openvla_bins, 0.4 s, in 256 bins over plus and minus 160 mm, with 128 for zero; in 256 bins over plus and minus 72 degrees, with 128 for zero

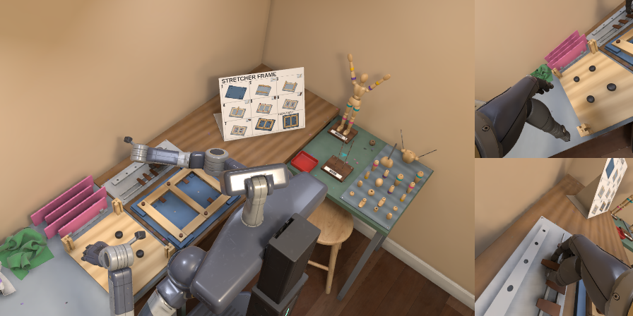R -358 28 2001, -19 57 80, 65 -54 54, 12, tips 15 28 124, 15 66 125, 6 44 74, -10 40 66, -21 39 60. L -424 341 1468, -8 65 76, 76 53 -37, 96, tips 15 12 123, 21 -106 124, 4 -106 125, -13 -107 122, -28 -104 102. Base. Camera 1571, 9 -65 -76

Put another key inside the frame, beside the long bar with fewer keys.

128 128 128 128 128 128 4 128 135 128 129 121 128 128 128 128 128 128 128 128 128 128 128 128 128 128 128 128 255 128 128 128 128 128 128 128 128 128 128 128 128 128 128 128 128 128 128
